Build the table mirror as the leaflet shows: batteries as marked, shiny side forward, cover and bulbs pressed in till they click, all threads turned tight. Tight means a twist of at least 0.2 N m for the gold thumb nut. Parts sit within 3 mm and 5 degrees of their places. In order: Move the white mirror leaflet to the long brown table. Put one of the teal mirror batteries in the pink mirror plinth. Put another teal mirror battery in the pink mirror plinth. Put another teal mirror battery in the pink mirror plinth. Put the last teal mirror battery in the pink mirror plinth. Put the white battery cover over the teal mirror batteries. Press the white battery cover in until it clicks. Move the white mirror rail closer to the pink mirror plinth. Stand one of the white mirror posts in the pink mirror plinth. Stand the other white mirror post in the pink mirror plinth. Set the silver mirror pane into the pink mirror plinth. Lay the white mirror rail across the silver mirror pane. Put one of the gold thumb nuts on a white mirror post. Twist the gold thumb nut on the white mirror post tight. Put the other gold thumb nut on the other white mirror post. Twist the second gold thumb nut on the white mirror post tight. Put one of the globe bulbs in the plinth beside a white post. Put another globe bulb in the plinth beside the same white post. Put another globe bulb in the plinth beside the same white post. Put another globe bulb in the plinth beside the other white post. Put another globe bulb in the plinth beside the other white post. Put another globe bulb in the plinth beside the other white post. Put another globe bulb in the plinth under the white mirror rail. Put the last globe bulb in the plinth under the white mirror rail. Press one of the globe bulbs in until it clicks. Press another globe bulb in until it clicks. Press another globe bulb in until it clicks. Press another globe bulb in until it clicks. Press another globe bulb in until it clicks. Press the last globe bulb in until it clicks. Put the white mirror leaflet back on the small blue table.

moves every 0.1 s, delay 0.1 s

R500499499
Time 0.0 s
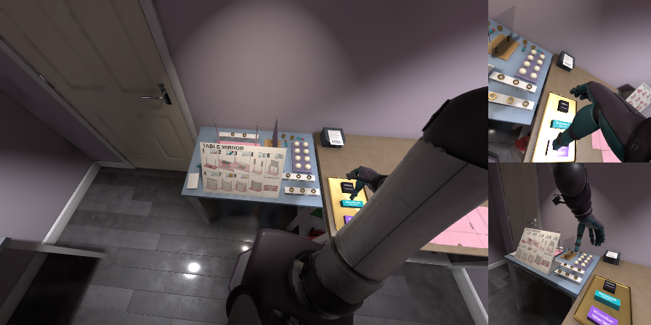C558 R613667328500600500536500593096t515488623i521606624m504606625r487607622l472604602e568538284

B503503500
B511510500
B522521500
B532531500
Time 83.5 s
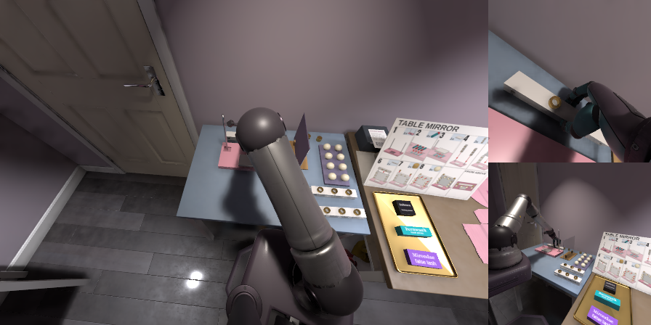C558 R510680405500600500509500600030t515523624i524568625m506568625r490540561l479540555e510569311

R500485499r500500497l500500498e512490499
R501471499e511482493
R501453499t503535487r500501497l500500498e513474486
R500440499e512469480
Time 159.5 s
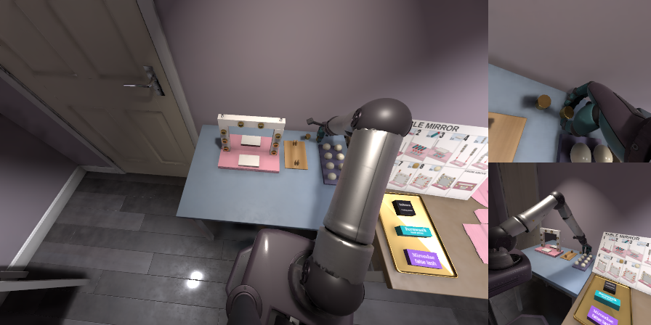C558 R600683403500600500537500593024t515527624i523566625m506566625r490540566l479539559e572568317

Rt500499500i500498500m500501500
Rt501507498i500498499m500498499
Rt501514496i499496498m499495497r500500497l500500497
Rt502519495i499493498m499491497l501500497
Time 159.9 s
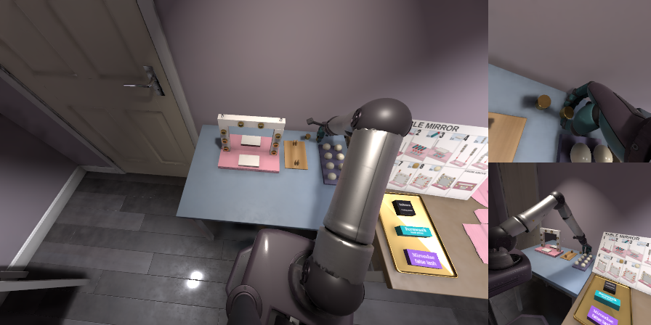C558 R600683403500600500537500593021t515528624i524564625m507565625r490540566l479539559e572568317

R500492499500499500500t502516495r500500497
R499480499500498500500i499492498r500500497l501501498
R491465497501494500500l501500498
R480454495501488499500t501515496r500500497l500500498
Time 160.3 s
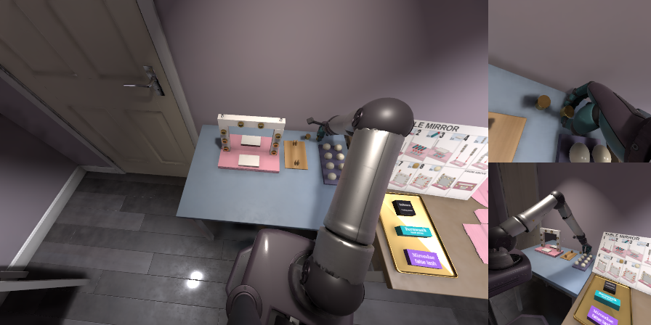C558 R600679403500600500535500594019t515530624i524564625m506564625r490540562l479540556e572565315

R466449492500481499500r500500497l500500498
R454447491500474498500
R445448490499470498500r500501497l500501498
R439450490500467497500
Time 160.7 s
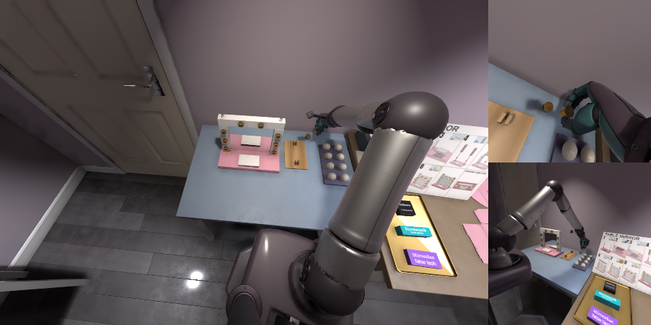C558 R589663401502600500514499599019t515530624i524564625m506564625r490540559l479540553e576555304

R435453491499465497500
R432456491499464498500i499492497r500501499l500501499
R431458492499464499500
R431459492498464499500
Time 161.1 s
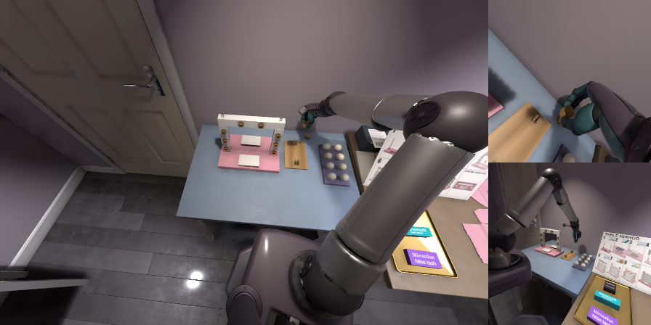C558 R567648398506600501475500597019t515530624i524564625m506564625r490541557l478541552e580550296

R430460492498463499500i499492498r499501499l500501499
R429461491498463499500
R429461490498463500500
R430461490497463501500
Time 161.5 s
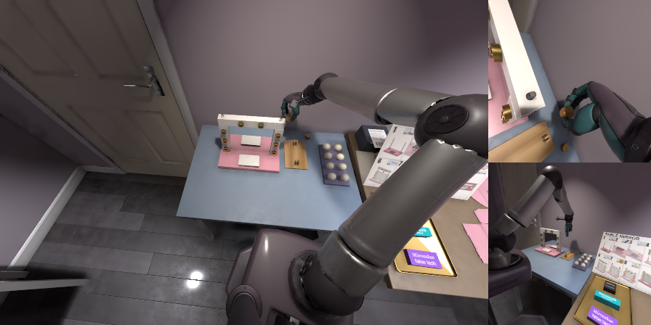C558 R544635396507600502438503579019t515530624i524564625m506564625r490542556l478542551e581550296

R430461489497463501500
R431462488497463501500
R430463486498463501500
R430463485498464502500
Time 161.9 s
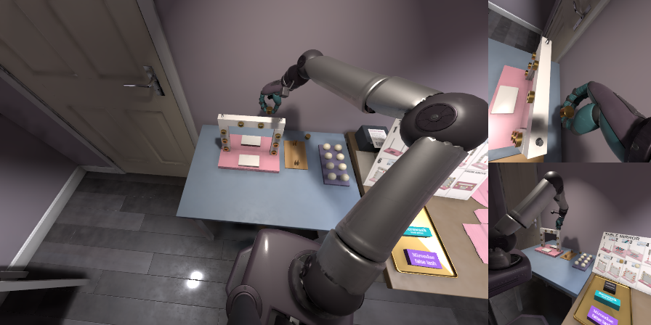C558 R521623393506600501411505546019t515530624i524564625m506564625r490542556l478542551e577554303

R430467484498465502500
R429471482497466503500
R431481482498470503500
R435493482498474504500
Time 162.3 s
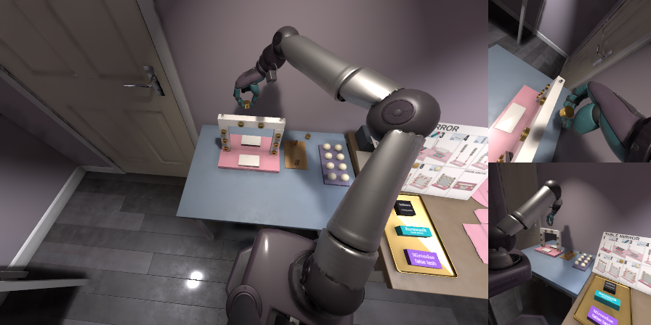C558 R498612388504600501400504507019t515530624i524564625m506564625r490542556l478542551e566560313

R448506485499481503500
R465517490499488502500
R482519494
R493513497500498501500
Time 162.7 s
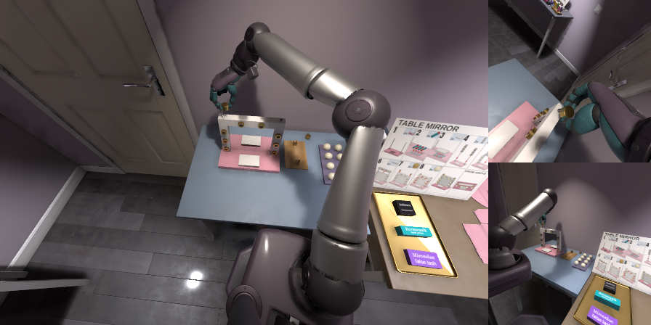C558 R481615383501600500401501486019t515530624i524564625m506564625r490542556l478542551e558566319

hold
R500500498500500501500
hold
hold
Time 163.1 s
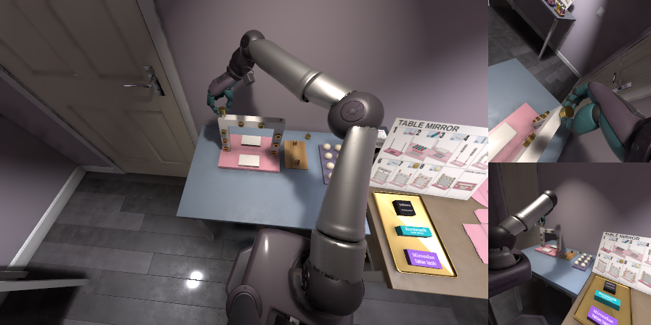C558 R480617383500600500401500485019t515530624i524564625m506564625r490542556l478542551e558566319

hold
hold
R501499498
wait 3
R501500498
R501502498
R501503498
R501504498
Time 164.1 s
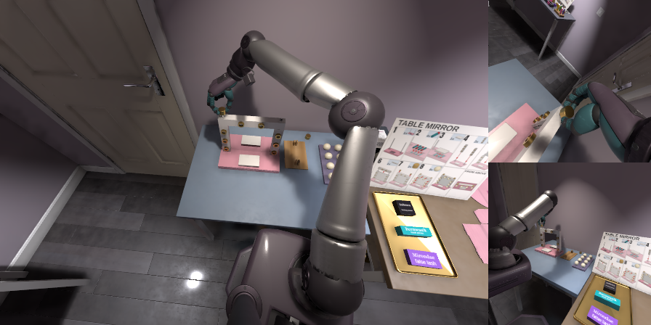C558 R480618383500600500401500485019t515530624i524564625m506564625r490542556l478542551e559566319

R501505498
R501505498
R501505498
R501505498
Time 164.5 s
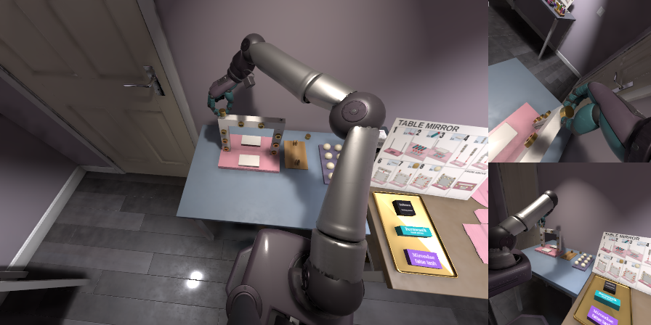C558 R480619383500600500401500485019t515530624i524564625m506564625r490542556l478542551e559566319

R500504499
hold
hold
R500500498501523500500
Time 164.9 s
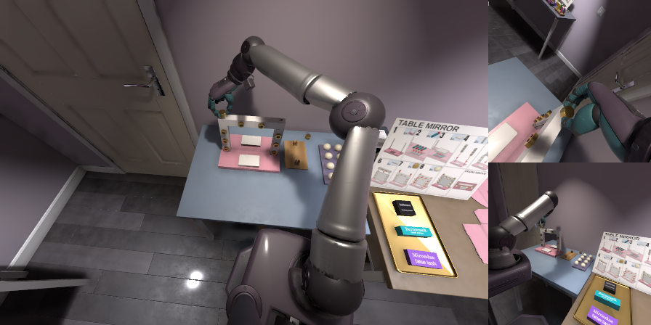C558 R480621383500600500401500485019t515530624i524564625m506564625r490542556l478542551e559567319

R499500498500547499500
R500500497500565499500
R500501497500571500500
R500501498501568500500
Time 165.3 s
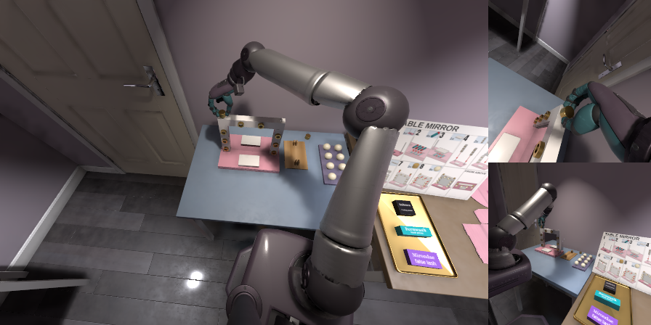C558 R479621383501600499406502534018t513530624i524563625m506563625r490542556l478542551e558551306

R501501498501564500500
R501500498501561500500
R501500498501560501500
R501500498502560500500
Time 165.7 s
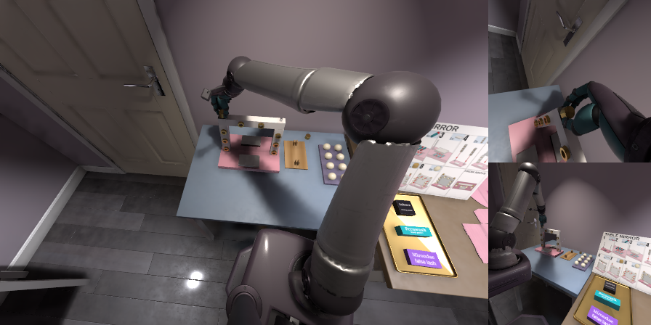C558 R479621383501600498453502588018t513530624i524563625m506564625r490542556l478542551e540539290

R501500498502563500500t505514496i498493498m501493497r500501500
R501499498501567499500e442512494
R501500498501570499500
R500500498501567498500t502511497i498493498m500494498
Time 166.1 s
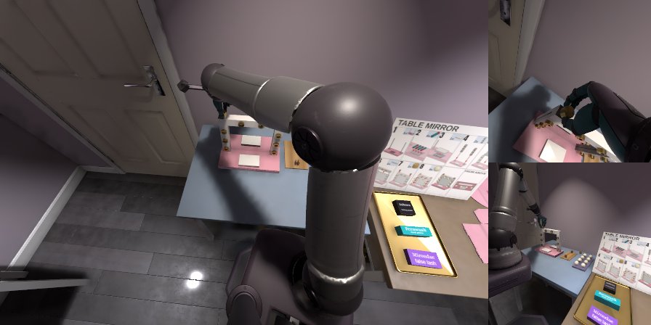C558 R480621383499600498513502599019t514530624i524564625m507564625r490543556l478542551e526539285

R500500498501532498500t500504499i499497499m500498499
R500500498501487499500t499500500i500501500m500501500
R501500498500450500500t500497500i501503500m500503500
R501500497500434500500t500496500i501505500m500505500
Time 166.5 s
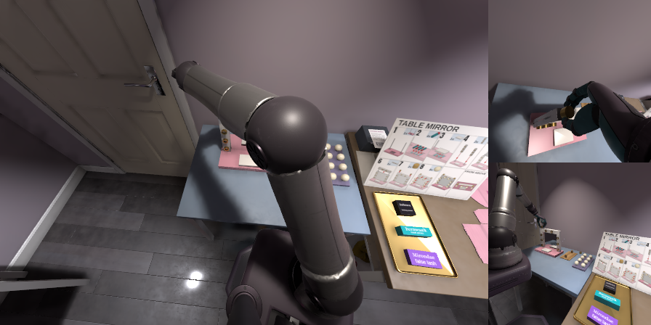C558 R480621383499600499548501588021t514528624i523565625m507565625r490543556l478542551e520542286

R501499498500432500500t500494500i500506500m500506500r500500503l500499501
R500498498501435500500t501496500i500505500m500504500r500500504l501497503
R501497499502438501500i500502500r501496505l501498506
R501497499502440501500r500498506l501499504
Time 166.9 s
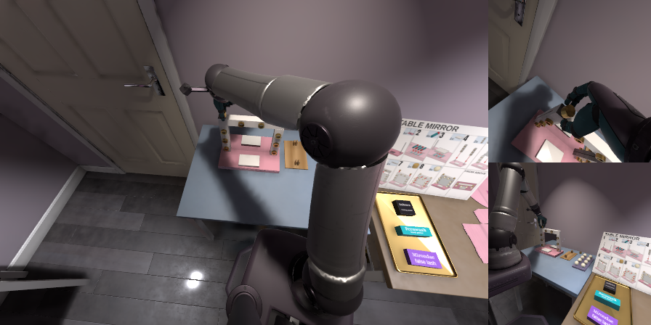C558 R480622382501600498475502597033t514523624i524571625m507571625r490543559l478540553e537538289

R501497500501440502500r500500504l500500502e566525543
R500496500500437502500r500501503l500500502
R501495501500432502500t500505500i500496500m500496500r500500503l500499504
R502495501500428503500
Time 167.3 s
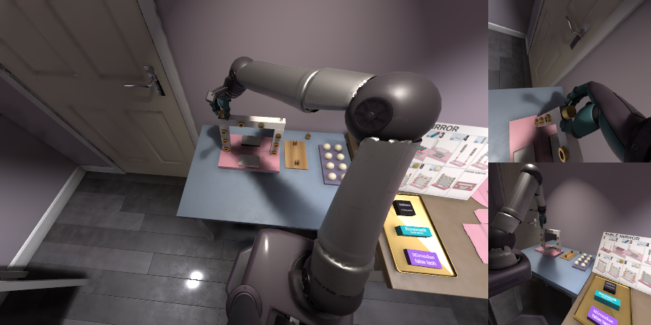C558 R479622382502600499419503559033t515523624i524571625m507571625r490541564l478540557e556548304

R503496500500432503500i500496500m500496500
R502498500500468503500t500501500i500496500m500496500
R501499499500513502500t500499500i500496500m500496500
R501498497500549500500i500496500m500496500
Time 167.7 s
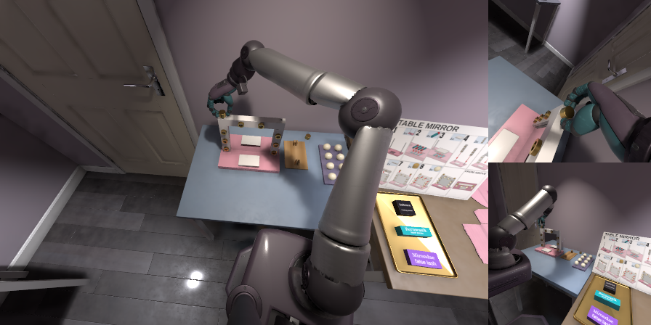C558 R480621382500600500400500503024t515526624i524565625m507566625r490541566l478539560e561560314

R501499496500566500500i500496500m500496500
R501500498500568500500i500495500m499500500
R502500499501565500500i499495500
R503498500501561500500i499495500m500499499
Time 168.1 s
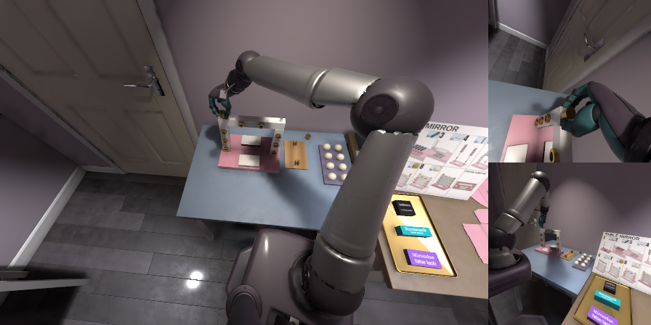C558 R479622382501600498425502566022t515526624i524561625m506566626r490541566l478539560e550543297

R503497500502560500500t501506499i499498499m500496499r500500499l501500499
R504496500502560500500t501512497i499496498m500492497r500500497l501500497e441492470
R504496500502563500500t501517496i498493497m499489497
R503496499502566499500t501513496m499489496r500500497l501500497
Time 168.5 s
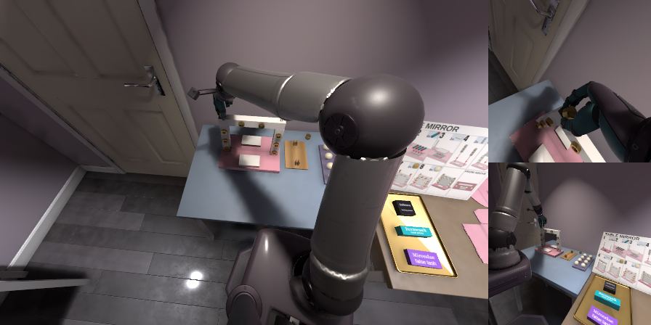C558 R479622382500600498483502598018t516531623i524561626m506567626r490541564l479539558e531538286

R503496500502570498500t500511497i498491497r500500497l501501497
R503496499501570498500t499509497i498492497m500491496l500500498
R503496498501537498500t499504499i499497499m500497499r500501500l500500501
R503497497501492498500t499500500i500501500m500502500r500500502
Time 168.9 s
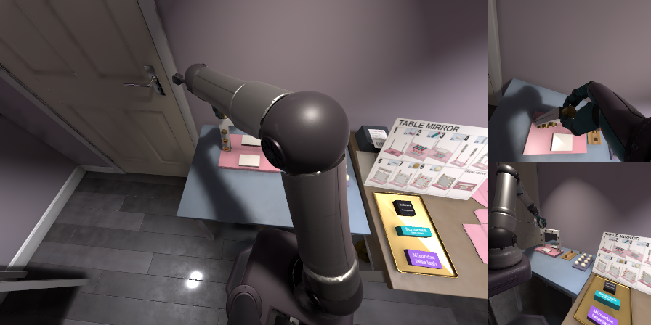C558 R480622383498600499555502583018t517530624i524561625m506565626r490540561l479539555e515545287

R503496496501453499500t499498500i500503500m500504500
R503497497500435499500t499496500i500505500m500506500
R502498498500432500500t498494500i500509499r500500501l500500501
R500499499501435500500t498494500i499508499m500502500r500500502l500500502
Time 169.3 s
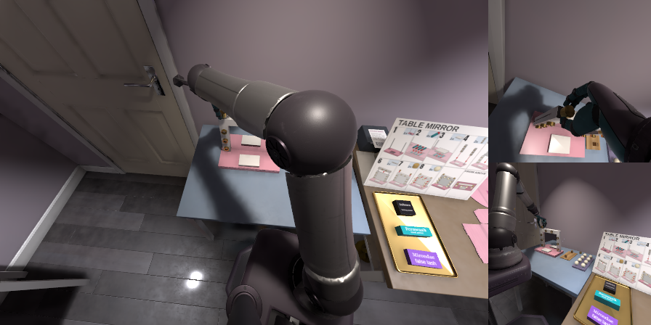C558 R480621383500600498514502599026t517527624i524567626m506570626r490540563l479539557e527539285

R500499499501438501500t499497500i499505499
R500498499501440501500i499500500r500500502l500500502
R501497500501440501500e567523542
R500496500501436502500
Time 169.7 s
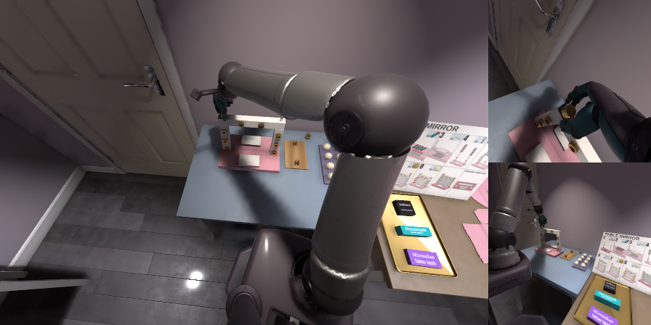C558 R480622382502600498446502584034t515523624i523572625m506572626r490540566l479539559e546541294

R501495501501432502500t500502500i500498500m500495499
R502495501500428503500t500504500i500496500m500494499
R502496501500428503500m500500499
R503498500499445503500t499503500i500496500m500502500
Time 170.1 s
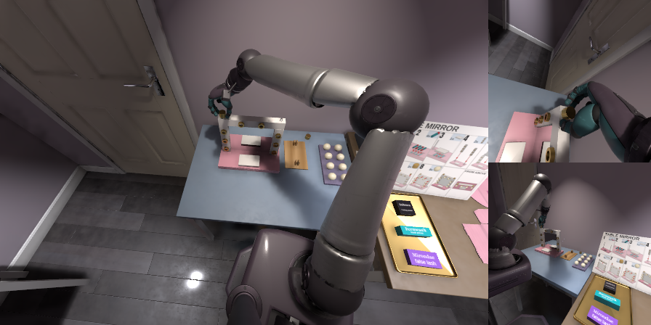C558 R479621382502600500403502524027t516526624i523569625m506567625r490540566l479539560e560558313

R502499499500467502500t499498500i500496500
Ri500496500
Ri500496500
Ri500496500
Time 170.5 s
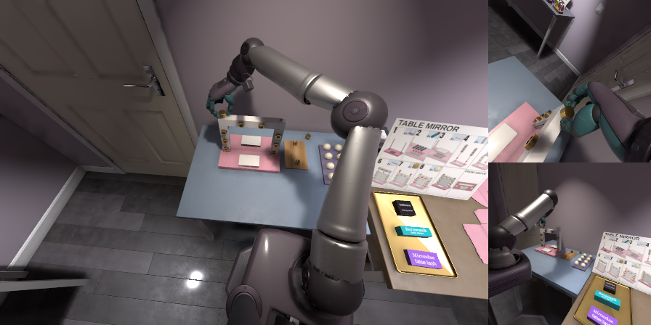C558 R480621382500600501401500486027t515525624i523565625m506570625r490540566l479539560e559566319

Ri501500500
Rt501504499i500499499m500498499r500500499l500500499
Rt501510499i499496499m500496499r500500497l500500498
R501499499500514500500t501515497i499493498m500493498l501500497
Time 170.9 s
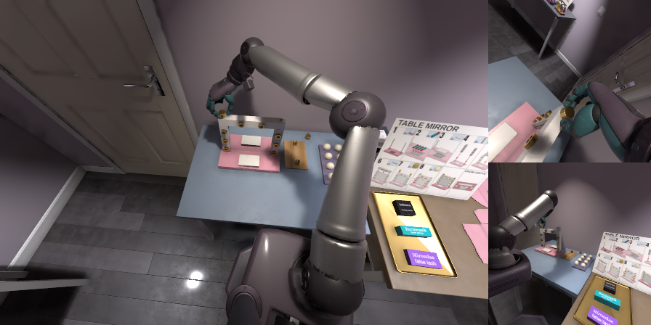C558 R480621383500600500401500485023t515527623i524564625m506568624r490540565l478539559e559566319

R501498499500537500500t501510498i499494499m500496499r500500497l501501497
R500498498500557500500m500497499r500500497
R500499498500569500500i499493498m500498500l501501498
R500500498500569500500r500500497l500500498
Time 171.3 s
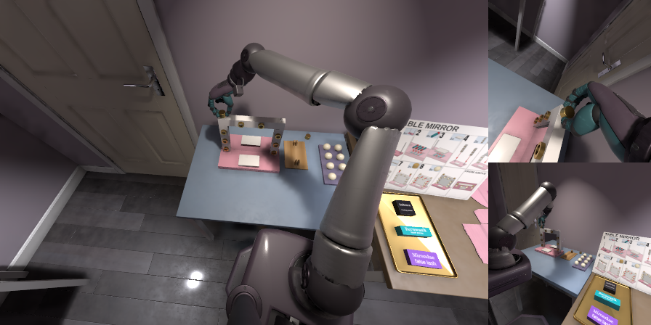C558 R479621382501600499407501536020t514529624i524563625m506565624r490541561l479540555e559552307

R501500498501566500500t502510498i499493498m500497500l500500498
R501499498501562500500t503512497i499493498m500496499r500500497l500500498
R501499498502560500500t504514497i498492498m500495499l500501498
R501499498501559500500m500495498r499501498l500501498
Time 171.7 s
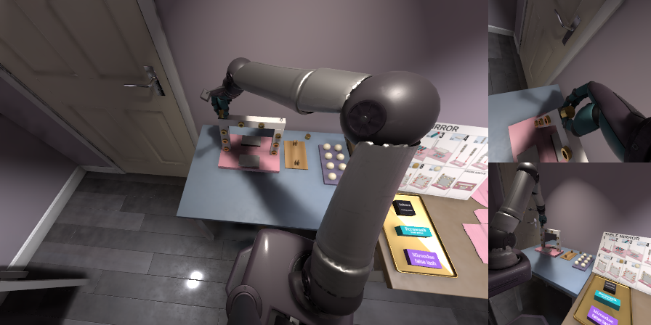C558 R480621383500600498455502589019t513530624i524562625m506565624r491540558l479540553e541539291

R501498498502561500500
R501499499501564499500t504512497i498490497r500501499l500501499
R501499499501568498500
R501499499501571498500r500501499e443530514
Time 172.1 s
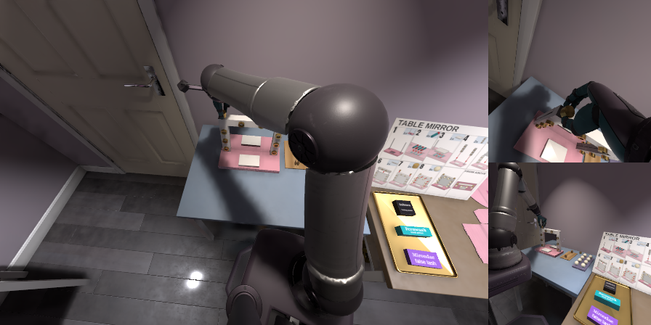C558 R480621383498600498524502597019t515530624i524563626m506565624r490541557l478542551e522540285

R500498498t501506498i499495498m500498499
R500499498501504498500t499501500i500501500m500501500r499500500
R501499498500463499500t500499500i500503500m500503500r500499501
R502499497500440499500t500496500i500505500m500504500
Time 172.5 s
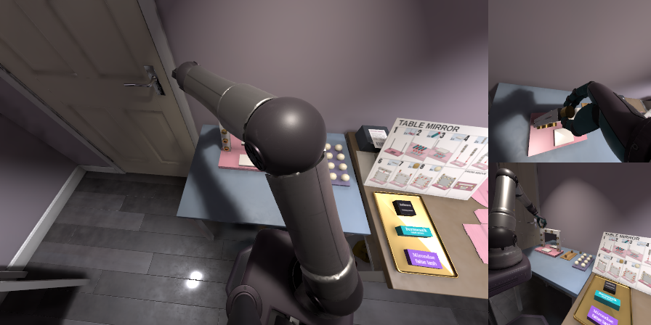C558 R480621383500600499546501589022t515528624i524565626m506566624r490541557l478542551e517543286

R501499497500434500500t500495500i500507500m500506501r500500502l500499502
R500499498501435500500t499495500i500506500m500503501r500500502l500499503
R500499499501437501500t500497500i500503500r500499506l500499504
R500498499501440501500r500500504l500500503
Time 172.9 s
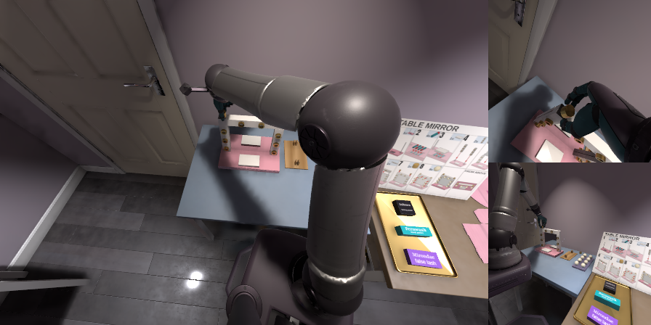C558 R480622382501600498475502597033t515523624i524572626m506571625r490541560l478541554e534538287

R501497500501440501500i500499500r500500503l501498505
R500497500501439501500r500500502l501498503
R501496500500434502500m500501500r500500502l501499503e561546556
R501496500500430503500t500504500i500495500m500495500r500500503
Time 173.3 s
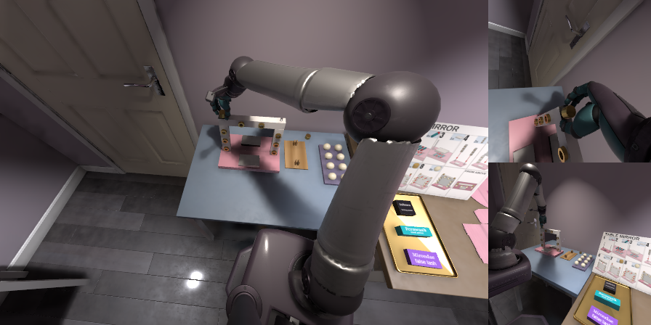C558 R479622382503600499419503559033t515523624i524571626m506570625r490540564l479539559e553546301

R502496501500427503500i500495500
R503497501500447503500t500504500i500494500
R502498500500490502500t500504500i500494500m500495500
R501499498499533501500i500494500m500495500
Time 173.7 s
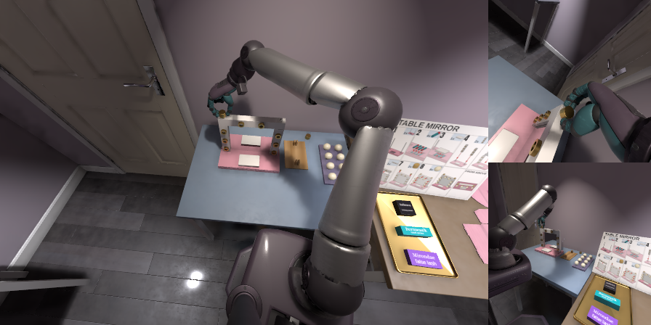C558 R480621382501600500400501503023t515527624i524565626m506565625r490541566l479539559e560561314

R501499496500560500500t500499500i500499500m500495500
R501500497500568500500t501502499i499497499m500499499
R501500498501566500500t502509498i499496498m500495497r500500499l500500499
R503500499501563501500t501514497i499493498m500492497r500500497l500500497
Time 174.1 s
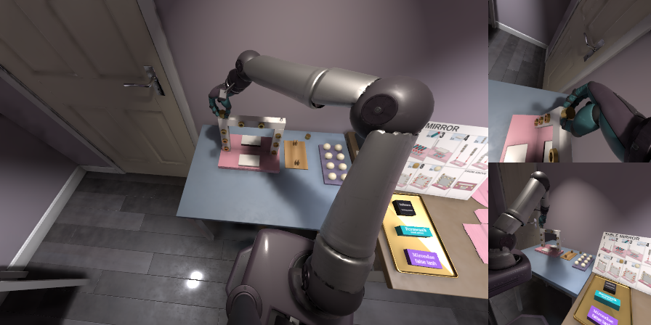C558 R479621382502600499425502566021t515528624i524562625m506565626r490541566l479539559e552544299

R503499499501560501500t501515496i499492497m500490496
R503498499501559500500i499492498r500500497
R502498499501561500500m499489496r500500497l501501498
R502498499501565499500t501512497l501501498
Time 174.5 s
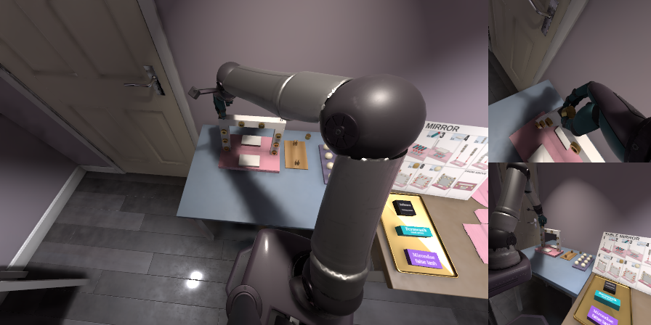C558 R479621382499600498483502598018t515530624i525562625m507566626r490540562l479539556e532538286

R502498499501569498500r500500497l501501498
R502498498501571498500r500500497l500500498
R502498498501556498500t500508498i499495498m500494498r500500499l500500499
R502498497501514498500t499502500i500499500m501500500r500500501l500500501
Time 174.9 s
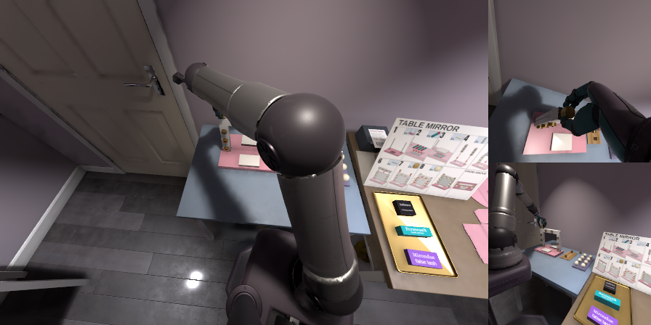C558 R480621383499600499555501584019t516529624i525562625m506564625r490540559l479540554e514544286

R502498497501471499500t499499500i500502500m500503500
R502498497500443499500t500497500i500504500m500505500
R501499497500433500500t499495500i500509500m500507500r500500501l500500501
R500499498501435500500t499494500m500504500r500500502l500499502e557487508
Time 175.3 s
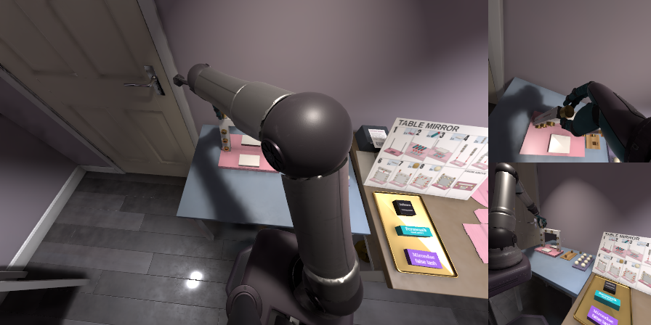C558 R480621383500600498515502599027t516526624i525567626m506570626r490541561l479540555e523539285

R499499498501438500500t499497500i499506500r500501503l500499503
R500498499501441501500i499501500r500501503
R500497500501441501500r500500502l500500502
R500497500501440502500r499500502l500500502
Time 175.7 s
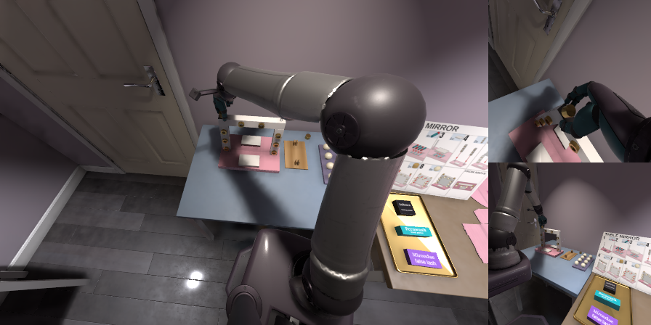C558 R480622382502600498449503586034t515523624i524572626m506571626r490541564l479539558e542539292

R500496500501435502500
R501496500501430503500t500505500i500493500m500494500r500499502
R501495501500427503500m500499500
R502496501500432503500i500493500
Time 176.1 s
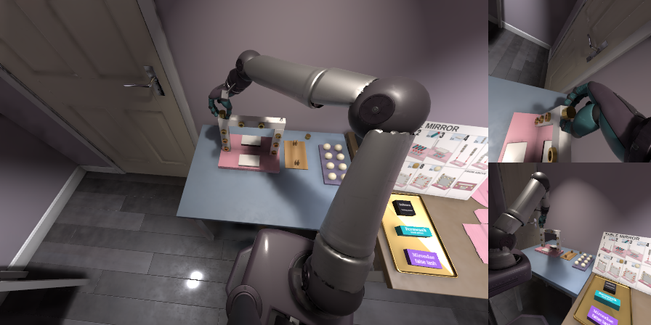C558 R479622382502600500404502528026t515526624i524567626m506568626r490540566l478539560e559554309

R502498500500452503500t500504500i499493500
R502499499500474502500t500499500i500493500
R502499499500490501500t499501499i500498499m500499499
Rt500507498i499495498m500495499r500500499l501500499
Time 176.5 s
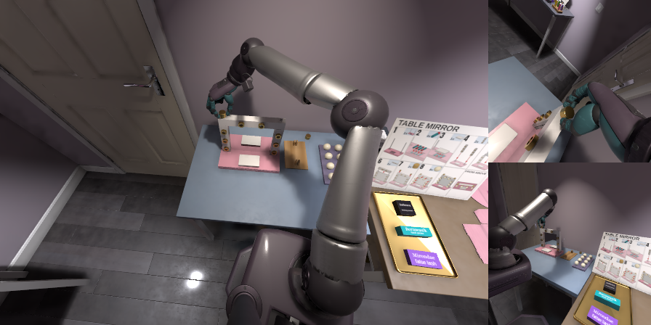C558 R480621382500600500401500486025t516526624i525562626m506570625r490540566l478539560e558565318

Rt500512497i498494497m500494498r500500497l501500497
R501499499t500506499i499495498m500497499
R500499499500514500500t500505499i499494498r500500497
R500498499500537500500t500507499i499493498m500498500r500500497l501500498
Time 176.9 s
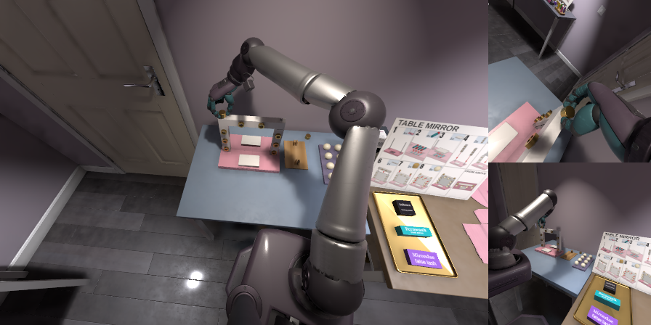C558 R480621382500600500401500488021t516529624i524563625m506566624r490540563l479539557e559565318

R500498499500557500500t500509498r500500497l501500498
R500499498501568500500t500508498r500500497l500500498
R500499498501569500500t501506499i499495499m500499500r500500497l500500498
R501499499501566500500t502507498i498494498m500499499l500500498
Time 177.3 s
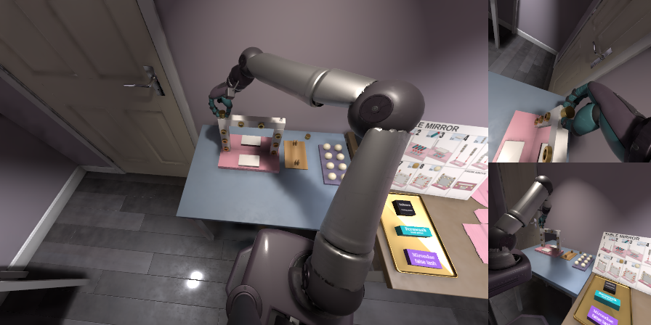C558 R479622382501600499416502554020t514529624i524562625m506566625r491540560l479539554e555547302

R502499499501562501500t503509498m500498499r500501497l500501498
R502498499501560500500t503511497i498494498m500496498l500501498
R502498499501559500500t503512497i499492498
R502498499501561499500t502512496m499494498r499501499l500501499e440500477
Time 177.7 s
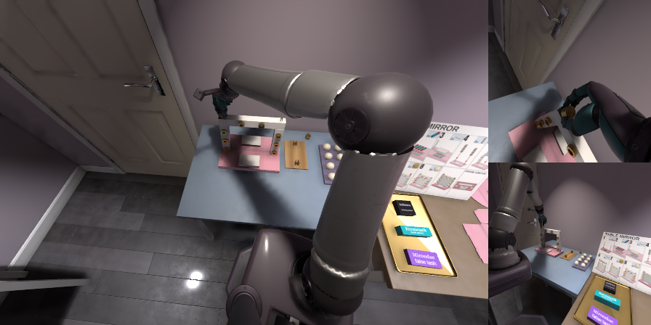C558 R480622382500600498470502595019t515530624i524563625m507566624r491540557l479540552e535538288

R502498499502565499500t502512497i498490497
R501498499502569498500r499501499l500501499
R501498499501572498500t501511497r500502499
R501498498501548498500t500506498i499495498m500498499r500501500
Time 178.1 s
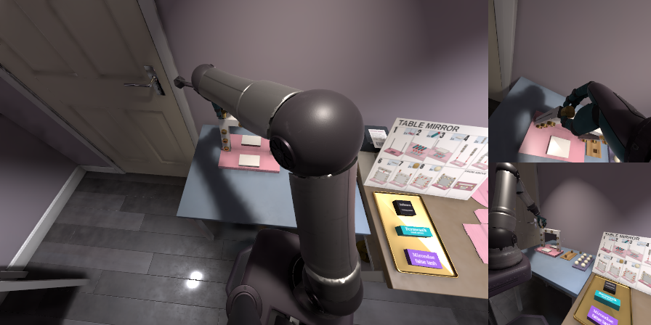C558 R480621383499600499544501590019t517530624i524563626m506565624r490542556l478542551e517542285

R501498498501504499500t499501500i501500500m500501500r500499501l500500501
R502498497500463500500t500499500i501503500m500503500
R502498497500439500500t500497500i500505500m500505500r500499500
R501499497500433500500t499497499i500505500
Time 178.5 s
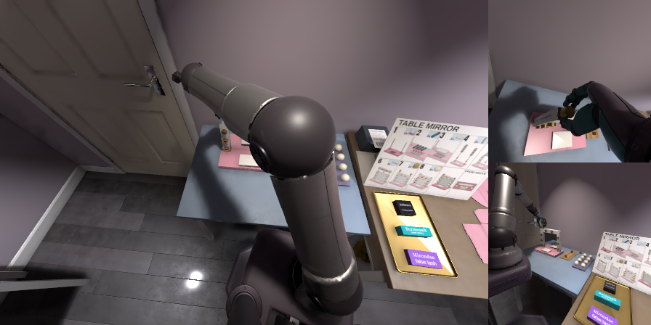C558 R480621383500600498530502595024t517528624i525566626m506568624r490541557l478541552e520541285

R499499498501435500500m500501500
R499498499501439501500i500501500
R499498499501441501500i500502500r500500501l501499500
R500497500501441502500t499498501i499503500m500500501r500500503l501498503e566516538
